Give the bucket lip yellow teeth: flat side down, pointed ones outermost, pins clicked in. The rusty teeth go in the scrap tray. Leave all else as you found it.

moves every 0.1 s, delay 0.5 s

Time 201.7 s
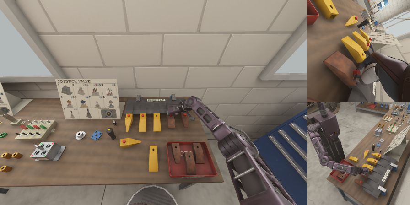C546 R530643358499594534400500499002t512531604i513553605m505537558r491533552l482533547e571592283

Rm500500498
Rm500501498r500501499l500501499
R498499499
R498494499t507540472r500501499
R498489499
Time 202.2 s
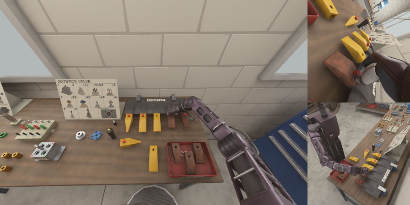C546 R530643358499594535400500499002t512530604i513552605m505537555r492533549l482534544e571593283

R497484500
R498481499
R498485498
hold
Rt506539473i512454465r500501499
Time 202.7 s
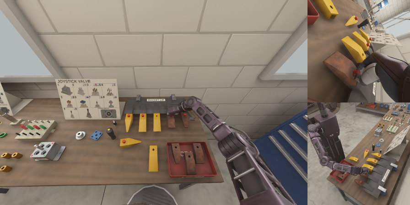C546 R530643358499594534400500499002t513531603i513553605m505538553r492535548l482535543e571592282

Rt506535477i511455468
R498499500t504528484i508460477m500501498r500501499l500500499
R498488499t503521490i507466484r500501498
R495478499t501513495i504473490m500501498l500501498
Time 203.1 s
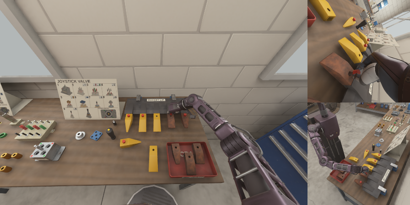C546 R530638358499594535400500499001t513532603i513554605m505538553r492535547l482535543e573591283

R485480499t500507498i502483495m500501498r499501498e501490505
R473488499t501507498i501489497m500500499r499501500
R459495499t502510497m500499501r500500501l500500501
R452501499t503511497m500499502
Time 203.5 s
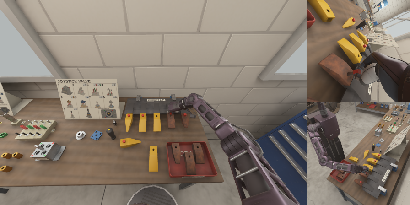C546 R530637358500594534400500499001t513533603i513555605m505538552r492536547l482535542e573590283

R457502498t502507498i501493498m500499503r500499502l501499502
R469501498m500499503r500499502l501498502
R483500499t501506498i501493498m500499503r500499502l501499503
R494500499i501494498m500500503r500499502l500499502
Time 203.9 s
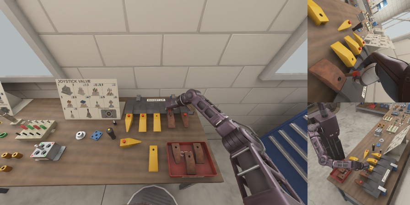C546 R522630358500594534400500499006t511527605i513551605m505539550r491537545l481536541e570587286

Rt501506499m500500503r500499502l500499502
hold
R499500499
R499504498501500501500
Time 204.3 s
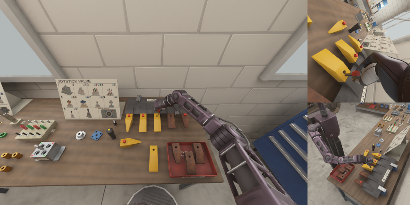C546 R507630358500594534400500499005t513527605i513552606m505537553r492536547l482535543e564588288

R500507498
R501507498
R500504499501500500500
R498502500
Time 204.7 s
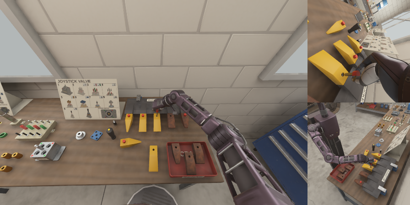C546 R506630358500594534400500499005t513526605i514551605m505537556r492535550l482534545e563588289

R497502500
R498502498
R498501497
R499503498
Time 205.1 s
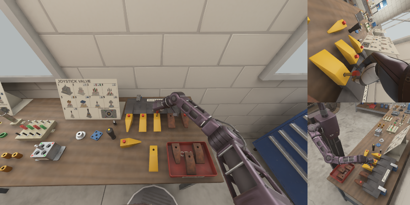C546 R506633357498594535400499499005t513526605i514552605m505537556r492535550l482534545e563590288

R500505500
R500504500
hold
hold
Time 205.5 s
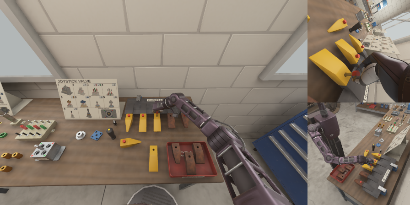C546 R506634357499593536400499499005t513526605i514552605m505537556r492535550l482534545e563591288

hold
R499501499
R499503499t501505499i500496499r500500501
Rt500502500i500499500r500500501
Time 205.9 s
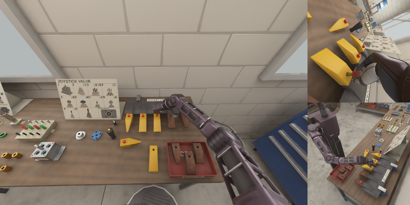C546 R506636357498593536400499499005t513526605i514552605m505537556r492535550l482534545e562591287

Rt500499500i500501500r500500499
Rt500497500i500503500r500500499
Rt500495500i500505500
Rt500493500i500507500m500500502r500500502l500500501
Rt500495500i499504500m500499503r500499504l500500502
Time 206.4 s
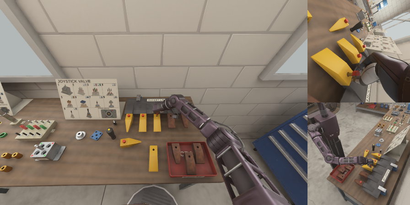C546 R506637357498593536400499499006t513526605i513552605m505537556r492535550l482534545e562592287

Rt500498499m500499503l500500503
Rm500500502
Rm500500502r500500502
R498498499m500500502l501500501
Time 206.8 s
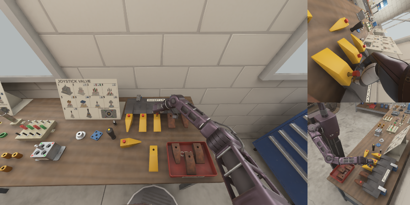C546 R506637357499593536400499499010t513523605i513555606m505537557r492535550l482533545e562592287

R498493499m500500502l501499502
R500488500l500500501
R504489500l500500501
R507493499499500499500
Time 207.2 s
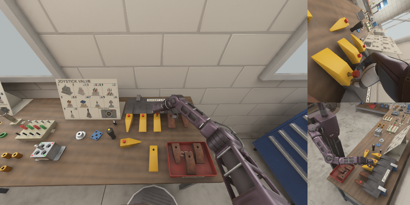C546 R506637357498593536400499499016t513519604i513559606m505536560r492534554l482533548e562592287

R511496499
R512498500499500499500
R507501499
R501503499
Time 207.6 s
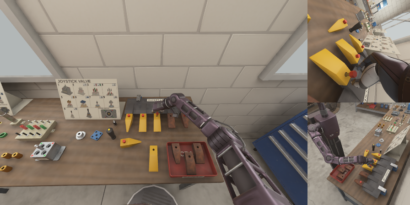C546 R506634358499593536400499499016t513519604i512559606m506536562r492534555l482533550e563591288

R499507499
R499512499
R500514499
R500513500i501500500
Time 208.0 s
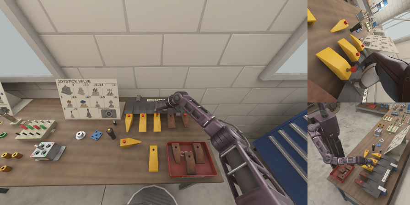C546 R511633358500594535400500499016t513519604i512559606m506536562r492534555l482533550e565590287

R500513500
R500513501
R500514500
R500515499
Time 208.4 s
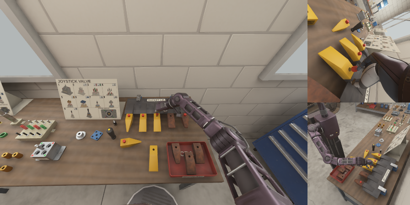C546 R511635358499594535400499499016t513519604i512559605m506536562r492534555l482533550e565591287

R501516498
R501511498
R502510498
R502510499i502499500
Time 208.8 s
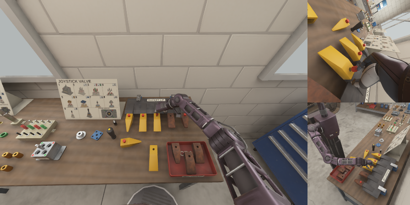C546 R511636359498593536400498499016t513519604i512559605m506536562r492534555l482533550e564592288

R500511500
R499511501
R500511500i502498501
R501510499i502498501
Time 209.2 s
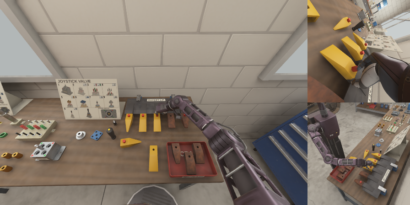C546 R511639358499594535400499499017t513519604i512561605m506536562r492534555l482533550e564593287

R501501498e504496501
R501490499
R502480500i502497500
R504476499i500499500
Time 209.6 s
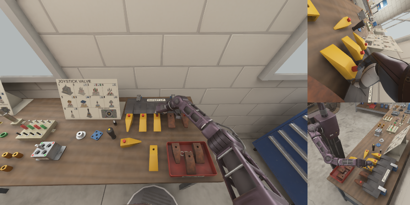C546 R511639359498593536400498499016t513519604i512560605m506536562r492534555l482533550e563593287

R503485498i499501500
hold
hold
hold
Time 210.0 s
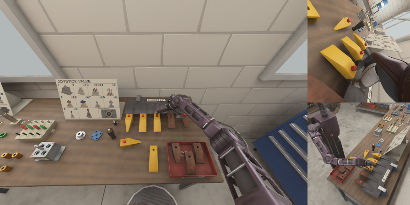C546 R511636358499594535400500499016t513519604i514558606m506536562r492534555l482533550e565591286

R499499499
hold
Rt500497501i500505501m499500504
Rt500488502i500515502m499503518
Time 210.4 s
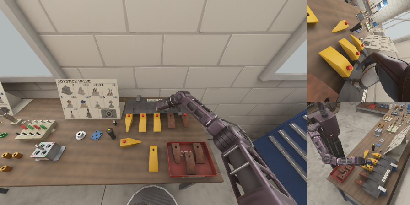C546 R513631358500594535400500499016t513519604i513559606m506536562r492534555l482533550e567589287

Rt500478500i503521500m498521535
Rt500476498i506522498m499541536
Rt500482497i506516497m501542523
Rm502531506
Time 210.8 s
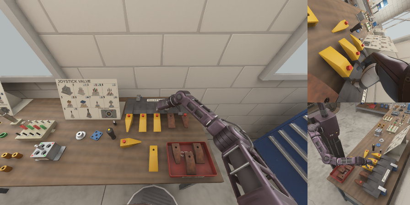C546 R513631358500594534400500499016t513519604i513559606m505536562r492534555l482533550e567589287

Rm501517500
hold
Rm500504500
hold
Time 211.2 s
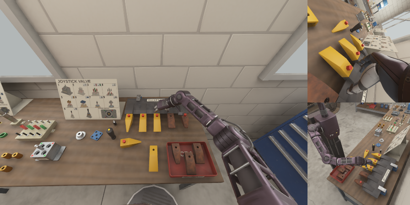C546 R513631358500594534400500499074t512493604i518586605m504572605r492534555l482533550e567589287

Rt500502501i500499501m500499500
R506502497498500500500t500510501i500488501m500488500
R516504494495500500500i500488501
R529508491491500500500i500493500m500489500
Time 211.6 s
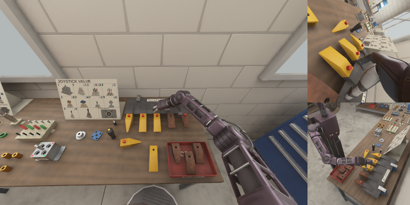C546 R513631358500594534400500499081t512490603i520589604m505589605r492534555l482533550e567589287

R538511489489500500500t500505500i500496500
R533518490490500500500t500507501m500498500
R521528493493500500500t501521500i500490500m500492499r500500498l500500498
R509531496t500505500i500496500m500495500r500500501l500499500
R501527498499500499500t500501499i500496500m500495500r500500501
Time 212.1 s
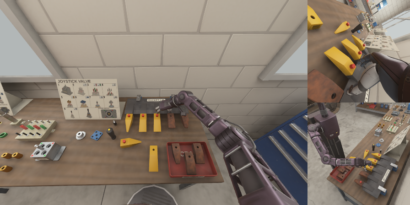C546 R520633355500596527400500499066t512499604i520577605m505577605r492534555l482533550e570589286

R499516499t500502500i500496500m500495501l500500501
R499507499t500504500m500495500
Rt500504500i500495500m501500500
Rt500501500i500499500m500498500
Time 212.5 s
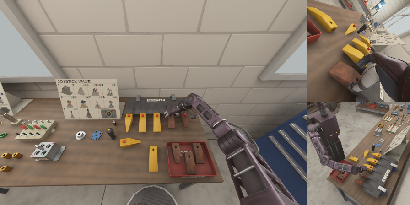C546 R530643352499599517400499499046t513512605i519571606m505571605r492534554l482533549e570590285

Rt501518496i500491498m500490497r500500498l501500498
Rt503534489i499483496m499481494
Rt505541483i498477495m499477492r500500497l501500498
Ri498478495l501500498
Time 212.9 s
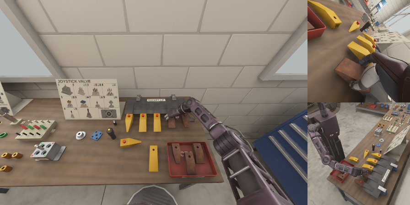C546 R530649352500599517400500499042t513513605i520567606m505568606r492534556l482533550e568593285

Rt505541482i498476494m500476492r500500498
Rr500500498l500500498
Rr500500498l500500498
hold
Rr500500498l500500498
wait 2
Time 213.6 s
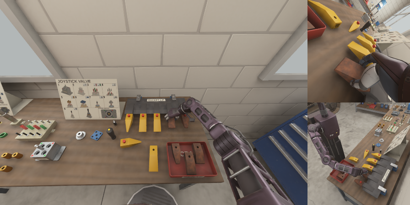C546 R531649352500599517400500499038t513516604i520566605m506566605r492534552l483533547e568593284

R499499495r500501498l500501499
R499499491
R499498482
R499498474e525505483
R499496467t507541481i498477494r499501499l500501499
R499492463
R498479464
